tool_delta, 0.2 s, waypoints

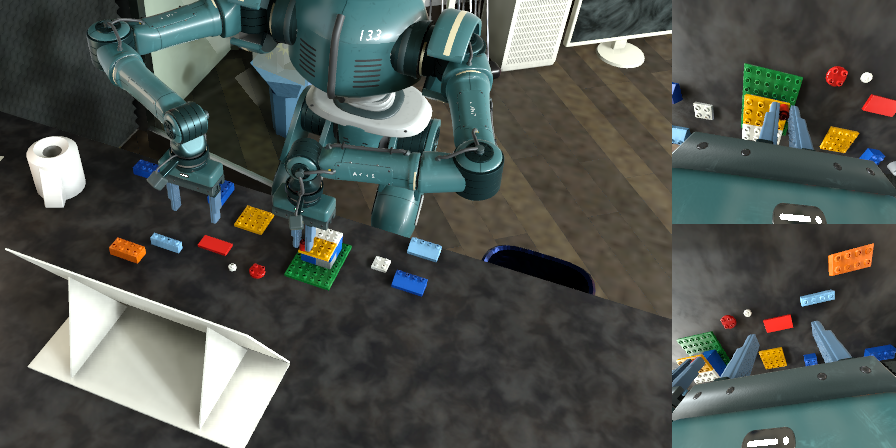R -225 1048 1091, 0 100 0, -93 0 37, 75. L -16 1098 1061, 0 100 -1, -93 0 37, 14. Base. Camera 1169, 3 70 71, 100 -4 0

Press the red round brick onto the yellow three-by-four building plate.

R500500500 L500500502500500500486 B500500500
